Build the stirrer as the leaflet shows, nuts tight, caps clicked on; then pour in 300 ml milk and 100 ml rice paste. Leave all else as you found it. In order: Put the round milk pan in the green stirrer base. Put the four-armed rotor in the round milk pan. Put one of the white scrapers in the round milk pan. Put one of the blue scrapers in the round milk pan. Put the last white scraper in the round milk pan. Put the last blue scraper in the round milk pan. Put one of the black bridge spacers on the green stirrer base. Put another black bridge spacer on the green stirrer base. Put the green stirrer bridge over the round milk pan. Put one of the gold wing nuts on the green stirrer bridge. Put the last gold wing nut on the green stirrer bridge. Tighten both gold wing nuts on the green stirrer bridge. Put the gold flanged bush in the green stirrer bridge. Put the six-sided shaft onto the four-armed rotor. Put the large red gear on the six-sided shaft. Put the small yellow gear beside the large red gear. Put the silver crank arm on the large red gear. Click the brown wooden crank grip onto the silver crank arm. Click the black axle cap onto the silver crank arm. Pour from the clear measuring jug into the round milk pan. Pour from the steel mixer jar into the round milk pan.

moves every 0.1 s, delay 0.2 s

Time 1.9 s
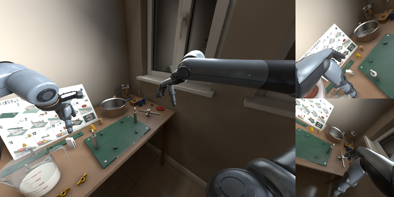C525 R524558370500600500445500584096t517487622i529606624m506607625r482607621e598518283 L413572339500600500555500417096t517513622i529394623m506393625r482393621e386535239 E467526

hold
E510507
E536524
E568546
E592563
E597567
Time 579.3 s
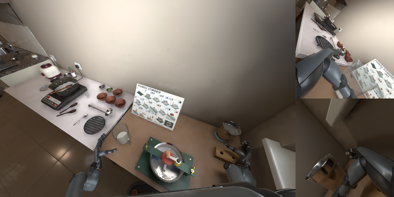C545 R650678316493524597600502507096t517475616i530618616m506619617r481619614e579618216 L434679316568504573573498432096t517526616i530381616m506380617r481381614e439621202 E496546

done
